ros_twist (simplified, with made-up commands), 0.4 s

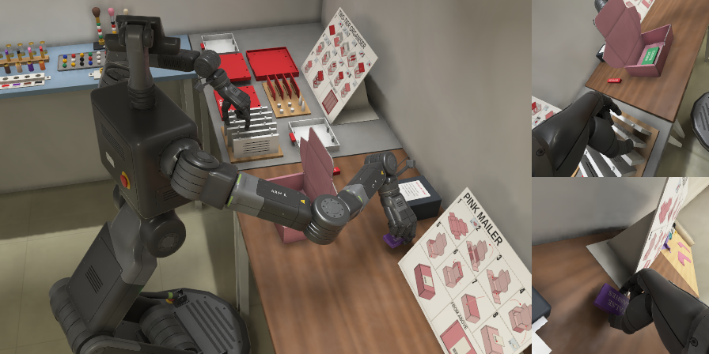R 549 -427 852, 0 0 -100, -3 -100 0, 25, tips 15 18 124, 15 72 125, 6 44 64, -10 41 57, -22 41 52. L 388 187 942, 0 0 -100, -55 83 0, 33, tips 15 -13 125, 15 -80 125, 7 -44 74, -10 -41 66, -21 -39 59. Base. Camera -459 -1198 2088, 44 63 -65, 83 -56 1

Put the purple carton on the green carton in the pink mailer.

right_twist: {linear: {x: -0.131, y: 0.045, z: 0.091}, angular: {x: -0.01, y: 0.00, z: 0.46}}
right_gripper: {position: 0.011}
right_thumb: {thumb_x: 0.000, thumb_y: 0.000, thumb_z: 0.000}
right_index: {index_x: 0.000, index_y: 0.000, index_z: 0.000}
right_middle: {middle_x: 0.000, middle_y: 0.001, middle_z: -0.003}
right_ring: {ring_x: -0.001, ring_y: 0.005, ring_z: -0.005}
right_little: {little_x: 0.000, little_y: 0.000, little_z: 0.000}
left_twist: {linear: {x: 0.000, y: 0.000, z: 0.000}, angular: {x: 0.00, y: 0.00, z: 0.00}}
left_gripper: {position: 0.034}
left_thumb: {thumb_x: 0.000, thumb_y: 0.000, thumb_z: 0.000}
left_index: {index_x: 0.000, index_y: 0.000, index_z: 0.000}
left_middle: {middle_x: 0.000, middle_y: 0.000, middle_z: 0.000}
left_ring: {ring_x: 0.000, ring_y: 0.000, ring_z: 0.000}
left_little: {little_x: 0.000, little_y: 0.000, little_z: 0.000}
cmd_vel: {linear: {x: 0.000, y: 0.000}, angular: {z: 0.000}}
